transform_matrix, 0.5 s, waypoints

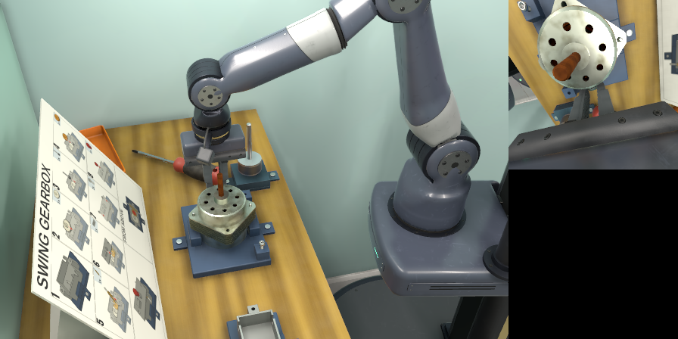R 503 67 83, 0 -1 -100, 97 23 -1, 15. Base. Camera 417 885 791, 1 -77 -63, -100 0 -1
matrix: -0.227 0.974 -0.005 0.503 0.974 0.227 -0.007 0.067 -0.006 -0.006 -1.000 0.083; gripper: 0.015
base: 0.000 0.000 0.000

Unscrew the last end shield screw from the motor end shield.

matrix: -0.574 0.819 -0.005 0.505 0.819 0.574 -0.010 0.067 -0.006 -0.010 -1.000 0.084; gripper: 0.000
